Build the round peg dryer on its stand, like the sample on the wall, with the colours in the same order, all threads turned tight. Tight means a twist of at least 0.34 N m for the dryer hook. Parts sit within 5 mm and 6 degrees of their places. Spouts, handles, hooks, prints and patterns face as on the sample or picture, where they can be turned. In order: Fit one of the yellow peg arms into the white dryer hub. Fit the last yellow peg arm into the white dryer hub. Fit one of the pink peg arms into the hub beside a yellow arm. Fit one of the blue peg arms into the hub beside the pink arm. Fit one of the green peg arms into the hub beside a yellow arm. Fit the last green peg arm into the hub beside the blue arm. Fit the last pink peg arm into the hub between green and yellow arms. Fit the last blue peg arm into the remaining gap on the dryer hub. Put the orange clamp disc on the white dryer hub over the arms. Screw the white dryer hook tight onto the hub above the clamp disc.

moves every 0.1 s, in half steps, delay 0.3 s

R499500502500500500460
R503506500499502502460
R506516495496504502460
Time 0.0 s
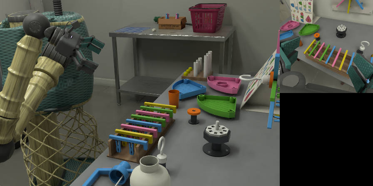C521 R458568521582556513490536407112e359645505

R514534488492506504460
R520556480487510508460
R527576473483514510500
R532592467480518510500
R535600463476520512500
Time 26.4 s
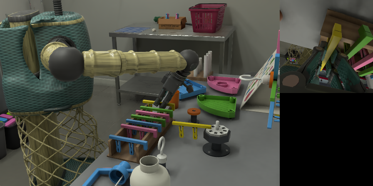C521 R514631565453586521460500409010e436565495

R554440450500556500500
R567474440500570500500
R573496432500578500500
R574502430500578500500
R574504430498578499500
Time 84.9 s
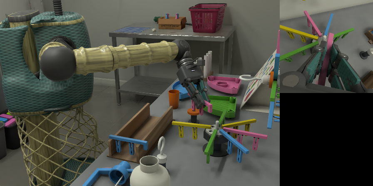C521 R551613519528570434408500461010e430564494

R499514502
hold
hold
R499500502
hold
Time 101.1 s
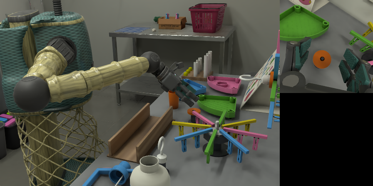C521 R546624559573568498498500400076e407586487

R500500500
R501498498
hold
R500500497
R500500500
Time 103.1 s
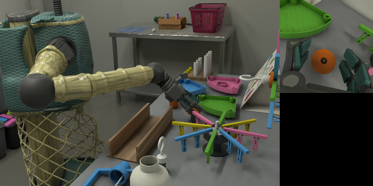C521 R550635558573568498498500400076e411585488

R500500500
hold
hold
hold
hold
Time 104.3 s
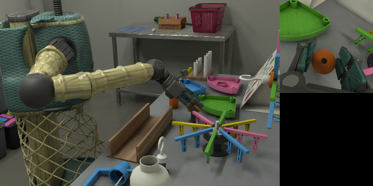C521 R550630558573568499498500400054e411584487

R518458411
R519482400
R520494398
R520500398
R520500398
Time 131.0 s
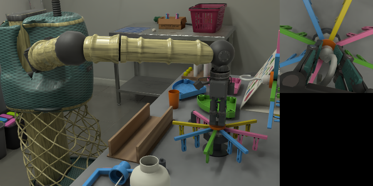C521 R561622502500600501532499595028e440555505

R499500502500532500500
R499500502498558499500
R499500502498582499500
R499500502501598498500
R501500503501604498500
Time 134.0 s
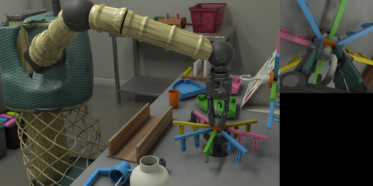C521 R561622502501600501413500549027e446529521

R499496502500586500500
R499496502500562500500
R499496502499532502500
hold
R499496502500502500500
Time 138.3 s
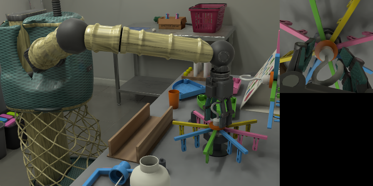C521 R561622503500600501562500422059e441546509

R500498500502396501500
R501500503502396501500
R501502503499396502500
R499500502499394502500
R499498502499396502500
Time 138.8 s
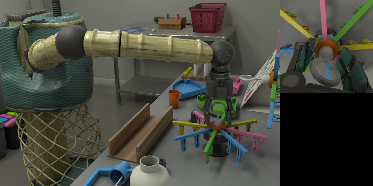C521 R561622503500600501600500508059e441550507

R500498500500400500500
R499500502500416500500
R499498502500438500500
R499498502499468502500
hold
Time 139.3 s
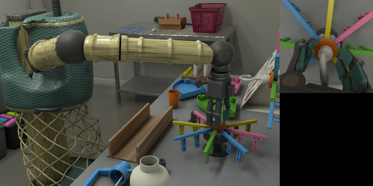C521 R561622503500600501551499586059e440554505

R501500503500500500500
R500500500500500500460
R500498500500500500460
R499498502500500500460
R499498502500500500460
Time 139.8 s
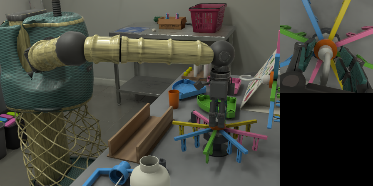C521 R561623503500600501533499595059e440555505

hold
hold
R501500504500502500500
R501502504500512500500
R501506504500526500500
R499506504501542498500
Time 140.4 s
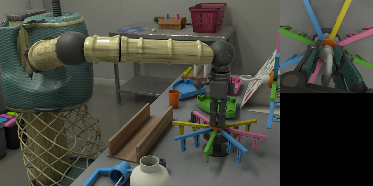C521 R561622502500600501532500595027e440555505

R499506504501556498500
R499506504500572500500
R501506504500590500500
R501506504498600499500
R501506504499604497500
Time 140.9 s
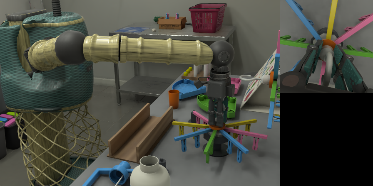C521 R561622502500600501558499581027e440554505

R501506504499604497500
R501506504499604497500
R501506504500604500500e503480509
R501506503500604500500
R501506504498602499500
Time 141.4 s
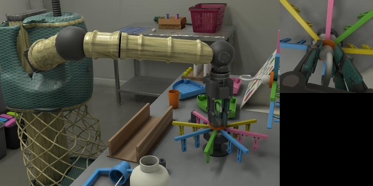C521 R561622502500600501600500506027e441551507

R501506504499602497500
R501506503499604497500
R501506503498604499500
R501506503498604499500
R501506503498602499500
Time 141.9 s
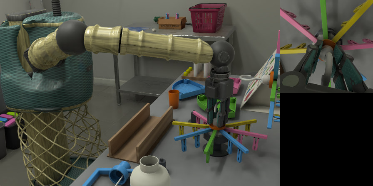C521 R561623502500600501563501422027e441546509

R501506503498592499500
R501506503498576499500
R501506503498548499500
hold
R501506503497504501500
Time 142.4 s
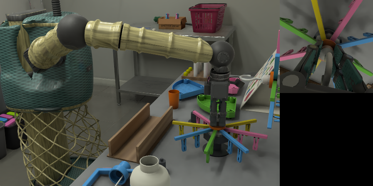C521 R561623503500600502476502403027e442542511

hold
hold
R501506503498524499500e506488508
R501506503498550499500
R501506503497574501500
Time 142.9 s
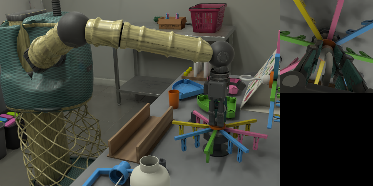C521 R561623503500600501457501410027e442541512

R501506503498588499500
R500506500498594499500
R499506502500596500500
R501504503497596501500
R501504503497596501500
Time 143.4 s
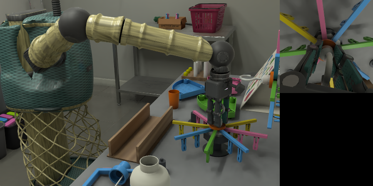C521 R561623503501600501419501441027e443537514

R499504502500598500500
R499504502500598500500e515474526
R499504502499596502500
R499504502500596500500
R499504502500596500500
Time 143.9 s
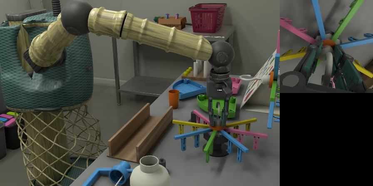C521 R561623503501600501403501525027e445532518

R499504502500594500500
R499504504500582500500
R499502504500564500500
R499504504500536500500
hold
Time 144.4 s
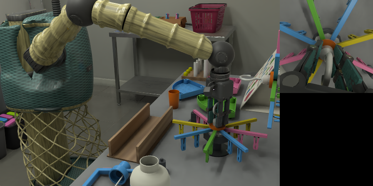C521 R561623502500600501457499590027e449525525

R499502504500504500500
hold
hold
R499500504
R499496504500502500532
hold
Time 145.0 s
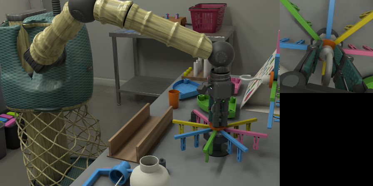C521 R561623502500600501485500599027e450523528

hold
hold
R500500500500496500500
R500500500500474500500
R500498500499448502500
R500500500499422502500
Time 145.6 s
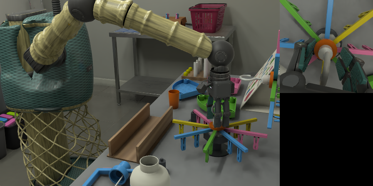C521 R561623503500600501486500599060e450523528

R500502500500402500500
R499500502500394500500
R499498502500394500500
R499500502499394502500
R499500502499394502500e494522481
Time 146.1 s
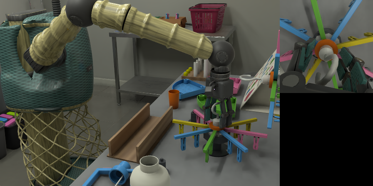C521 R561623503500600500436500577060e448527523

R502500501501394503500
R499500502501394503500
R499500502500394500500
R500498500500394500500
R500500500500394500500
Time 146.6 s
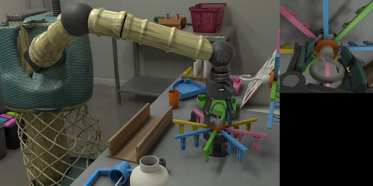C521 R561623503500600500401500488060e445534517

R501500503499396502500
R499500502499412502500
R499500502500430500500
R499500502502462501500
hold
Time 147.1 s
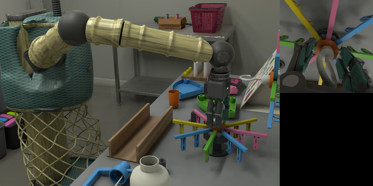C521 R561623503500600500455500411060e443540512

R501498503500498500500
hold
R499498502500500500460
R500498500500502500460
R500498500500502500460
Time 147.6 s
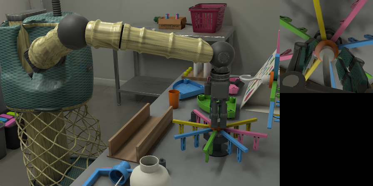C521 R561623503500600501486501401060e442542511

R499498502500500500460
R499500504500500500490
R499500504500500500490
R499500504500518500490
R499500504500548500500
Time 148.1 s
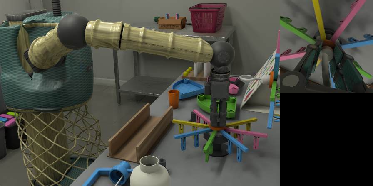C521 R561623502500600501486501401028e442542511

R499500504500572500500
R499500504500580500500
R499500504500564500500
R499500504500534500500
hold
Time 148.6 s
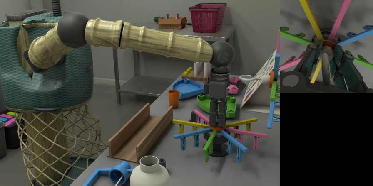C521 R561623502500600501458501409028e442541512

hold
R499500504500530500500
R499500504500558500500e506482513
R501498504500568500500
R501498504500564500500
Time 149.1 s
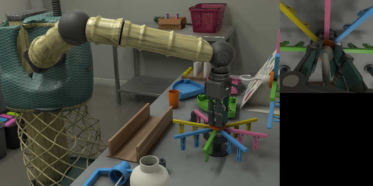C521 R561623502500600501435501424028e443539513

R501498504500544500500
hold
hold
hold
R501498504500506500534
